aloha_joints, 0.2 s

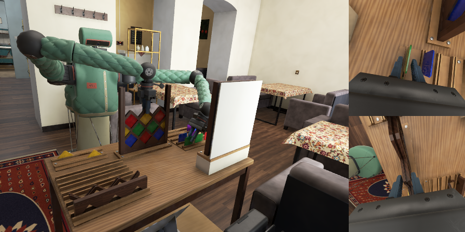R joints 113 14 -105 98 -69 78 160, 707 141 228, 1 0 -100, 99 15 1, 24. L joints 99 67 -112 99 -59 57 117, 773 405 48, 8 -54 -84, -99 -15 0, 24. Torso joints 523. Base. Camera 1700 -283 554, -81 50 -31, 50 86 8
[1.735, 1.171, -1.962, 1.722, -1.028, 0.997, 2.043, 0.22, 1.976, 0.247, -1.832, 1.710, -1.213, 1.364, 2.792, 0.22, 0.523, 0.000, 0.000, 0.000]

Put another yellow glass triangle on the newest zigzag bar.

[1.735, 1.172, -1.962, 1.723, -1.029, 0.997, 2.044, 0.22, 1.989, 0.251, -1.821, 1.707, -1.199, 1.379, 2.787, 0.22, 0.524, 0.000, 0.000, 0.000]
